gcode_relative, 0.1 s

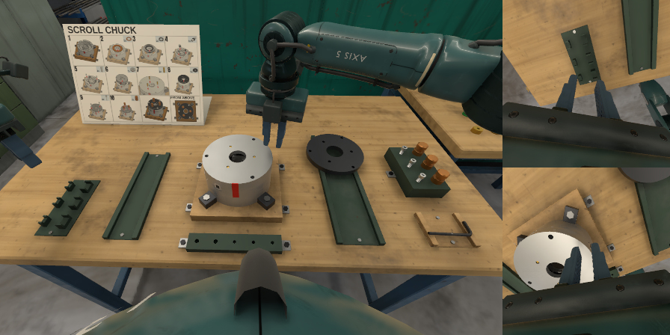R 500 -36 1003, 0 0 -100, -27 -96 0, 18. L 409 443 1027, 1 0 -100, -49 -87 -1, 29. Base. Head 2 47. Camera 109 2 1331, 68 2 -73, 3 -100 0

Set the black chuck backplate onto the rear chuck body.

T1 G91 G1 X11.5 Y-22.7 Z-4.1 A-0.2 B0.0 C-2.1 S17.6
